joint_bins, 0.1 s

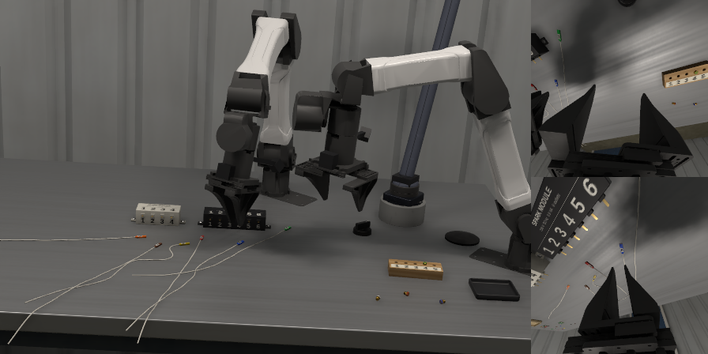R joints 22 11 107 49 96 16, 365 -179 53, 24 -1 -97, -10 99 -3, 17. L joints 50 23 77 76 90 51, 268 2 116, 3 -4 -100, -3 100 -4, 75. Camera 1677 798 699, -78 -54 -32, -59 81 6

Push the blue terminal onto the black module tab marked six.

129 126 132 124 128 129 57 128 128 128 128 128 128 255
